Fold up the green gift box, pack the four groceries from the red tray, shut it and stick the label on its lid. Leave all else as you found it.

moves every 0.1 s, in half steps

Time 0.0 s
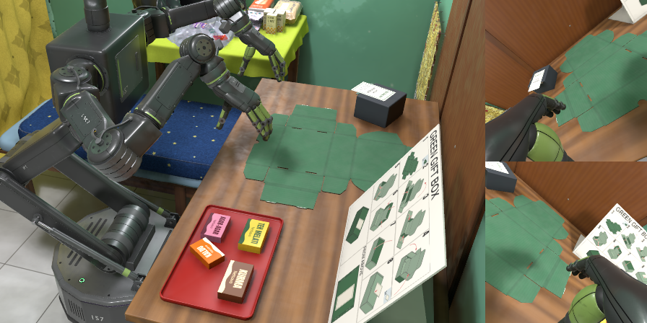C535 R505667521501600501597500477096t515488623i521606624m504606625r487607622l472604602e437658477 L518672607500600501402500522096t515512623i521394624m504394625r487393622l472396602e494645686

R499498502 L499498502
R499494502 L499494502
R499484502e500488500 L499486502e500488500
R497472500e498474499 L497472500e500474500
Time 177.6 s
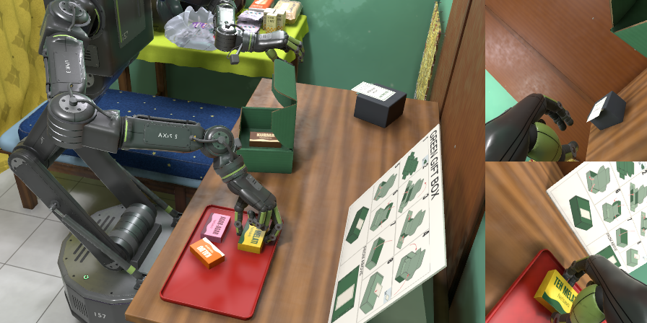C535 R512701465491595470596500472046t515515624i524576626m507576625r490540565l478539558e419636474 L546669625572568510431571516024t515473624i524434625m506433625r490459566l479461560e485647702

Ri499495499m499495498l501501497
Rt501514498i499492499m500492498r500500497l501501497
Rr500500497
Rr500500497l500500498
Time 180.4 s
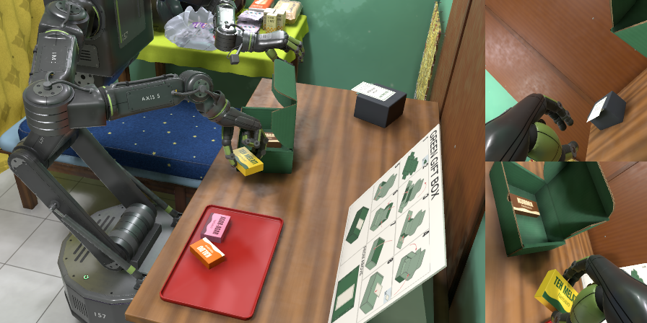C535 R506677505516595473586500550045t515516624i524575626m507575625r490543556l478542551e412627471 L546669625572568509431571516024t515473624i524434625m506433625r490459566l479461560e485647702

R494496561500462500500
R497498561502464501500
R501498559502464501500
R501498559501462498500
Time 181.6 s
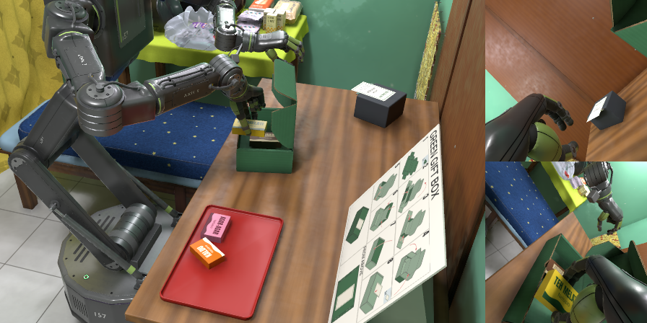C535 R511678545530595495516500599045t515516624i524575626m507575625r490543556l478542551e435632479 L546669625572568510431571516024t515473624i524434625m506433625r490459566l479461560e485647702

R547542520500480500500
R537560509501488498500
R523570501
R513570498498498499500e510528516
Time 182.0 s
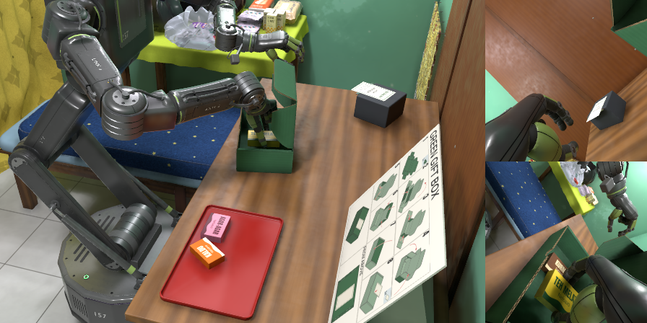C535 R520691548530595499506499600045t515516624i524575626m507575625r490543556l478542551e443639486 L546669625572569509431570516024t515473624i524434625m506433625r490459566l479461560e485647702

R504558498e505520512
R500542500
R500522500
R498506499
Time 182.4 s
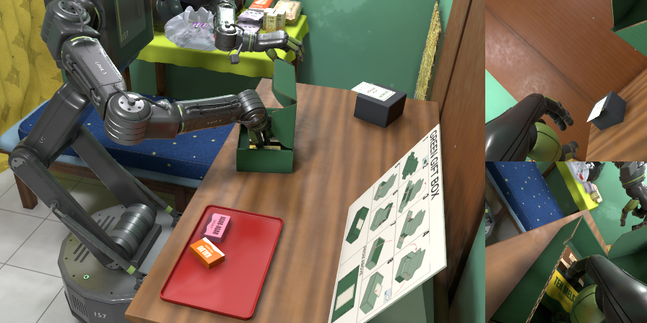C535 R521701547531595499505500600044t515516624i524575626m507575625r490543556l478542551e444643488 L546669625572569509431571516024t515473624i524434625m506433625r490459566l479461560e485647702

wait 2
Rt501510499i500494499m499495499
Rt500503500i500498500m500498500
Rt500499500i500501500m500501500
Rt500497500i500504500m500504500
Rt500496500i500506500m500506500
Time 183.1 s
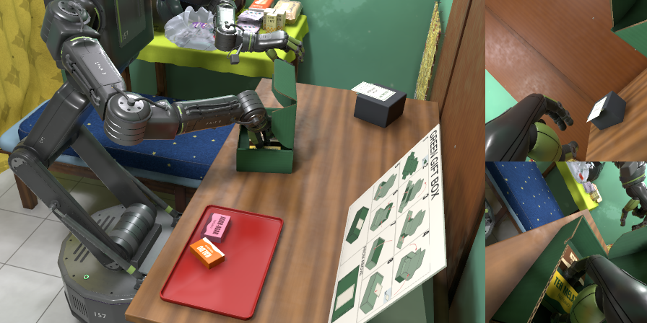C535 R521701547531595499505500600049t515513624i524577626m506577625r490543556l478542551e443643488 L546669625572569509431571516024t515473624i524434625m506433625r490459566l479461560e485647702

Rt500493500i500508500m500509500r500498504l501498502
Rt500496500m500509500r500499503l500499503
Rt500499500i500503500m500507500r500498507l501498506
R497490500m500505500r500500504
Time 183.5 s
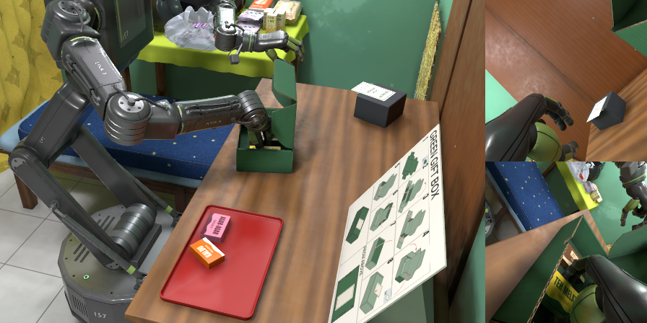C535 R521701547531595498506500600062t514508624i524584626m506586625r490542560l478540555e444643488 L546669625572568509431571516024t515473624i524434625m506433625r490459566l479461560e485647702

R494452500r500500504l500500503
R490412496500502500500m500499500r500500502l500500502
R479404497500506500500m500497500r500500502l500500502
R466422497500514500500t501497500i500503500m500499500e475460470
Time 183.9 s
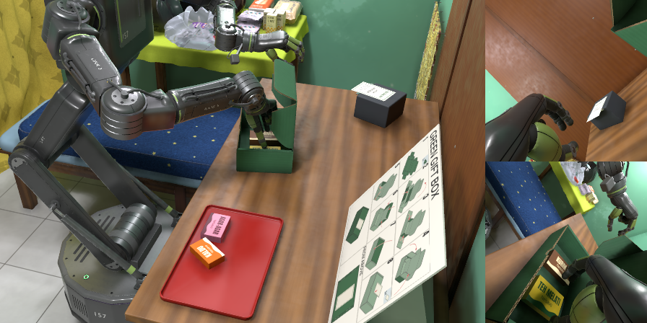C535 R519686547531595498508500600061t514509624i524584626m506587625r490541564l479539558e442637485 L546669625572568509431571516024t515473624i524434625m506433625r490459566l479461560e485647702

R456450493500524500500r500499501e464468468
R454474486500532500500r500499501e455476469
R461486471500536500500t500499500
R474492456500538500500r500500501
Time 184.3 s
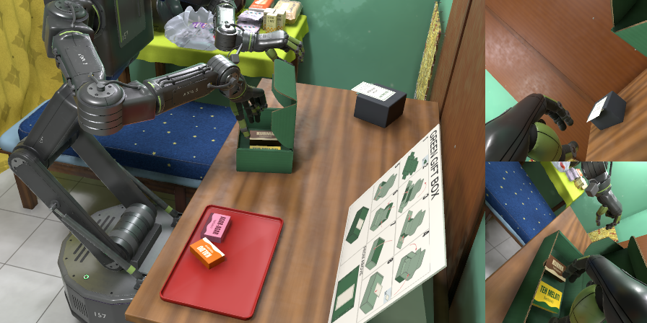C535 R510679543530595491529500596065t515507625i524587626m506587625r490540565l479539559e432631478 L546669625572568509431571516024t515473624i524434625m506433625r490459566l479461560e485647702

R487494448502538501500
R492494442502538501500
R493496438500540500500
R493496438500540500500
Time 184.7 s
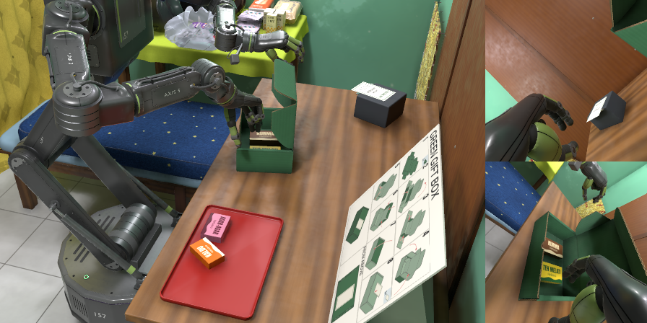C535 R508678532526595484553500585066t515506625i524587626m506587625r490541566l479539559e423629474 L546669625572569509431571516024t515473624i524434625m506433625r490459566l479461560e485647702

R495496439500538500500
R495496439498538499500
R495494439498538499500
R492496440499538502500
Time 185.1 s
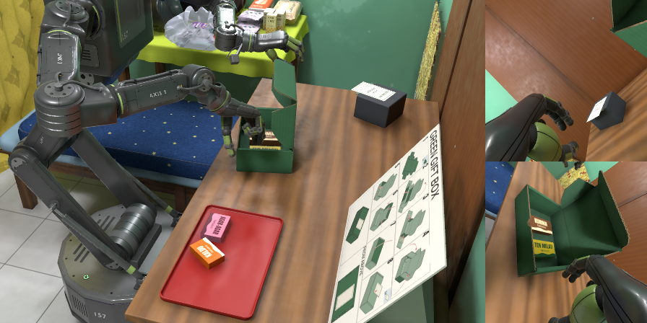C535 R506677517520595476578499563066t515506625i524587626m506587625r490541566l479540559e415628472 L546669625572568509431571516024t515473624i524433625m506433625r490459566l479461560e485647702

R487498438499538502500
R485498441500538500500
R482498442498540499500
R479498442498540499500
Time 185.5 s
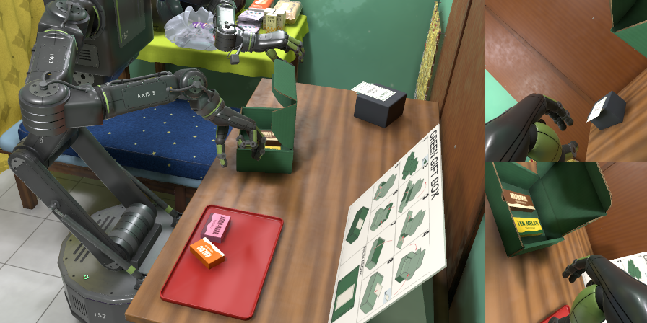C535 R503677503512595471593500538066t515506625i524587626m506587625r490541566l479540559e409627470 L546669625572568509431571516024t515473624i524434625m506433625r490459566l479461560e485647702

R478500443500538500500
R479500442499538502500
R481502443499538502500
R479504445500538500500
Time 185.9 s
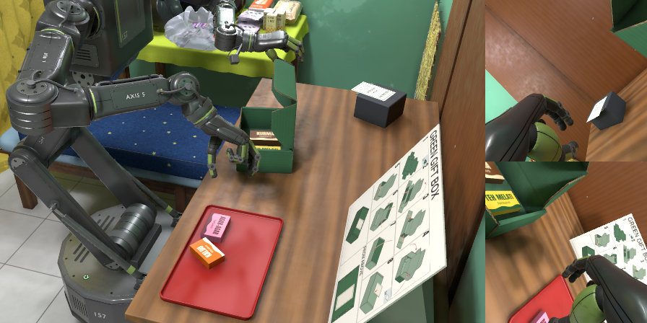C535 R498678490503595469600500509066t515506625i524587626m506587625r490541566l479540559e404626470 L546669625572568509431571516024t515473624i524434625m506433625r490459566l479461560e485647702

R479506442498538499500e486492498
R479506442498538499500e490494499
R481506443500538500500e493496499
R481508446499536502500
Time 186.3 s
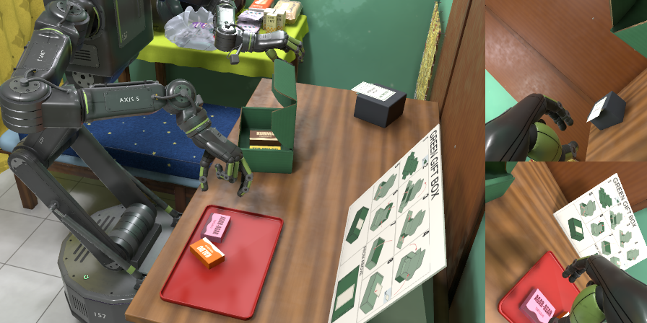C535 R493680477494595470598500480066t515506625i524587626m506587625r490541566l479540559e401624470 L546669625572568509431571516024t515473624i524434625m506433625r490459566l479461560e485647702

R486504467499522502500
hold
hold
hold
hold
